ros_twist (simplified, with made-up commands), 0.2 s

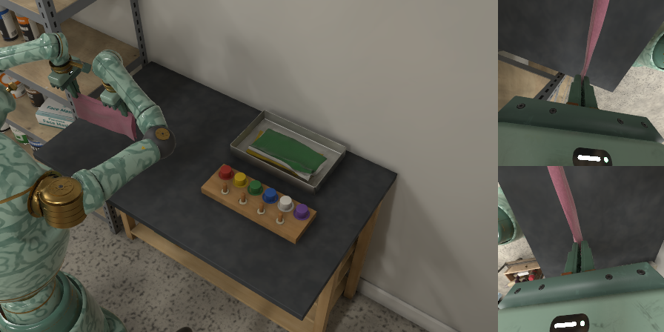R 531 -72 207, 13 -1 -99, 99 -1 13, 4. L 527 128 207, 13 0 -99, -99 0 -13, 3. Base. Camera -451 -1024 1413, 59 30 -75, 46 -89 0

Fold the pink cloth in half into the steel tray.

right_twist: {linear: {x: 0.000, y: 0.000, z: 0.000}, angular: {x: 0.00, y: 0.00, z: 0.00}}
right_gripper: {position: 0.006}
left_twist: {linear: {x: 0.000, y: 0.000, z: 0.000}, angular: {x: 0.00, y: 0.00, z: 0.00}}
left_gripper: {position: 0.006}
cmd_vel: {linear: {x: 0.000, y: 0.000}, angular: {z: 0.00}}
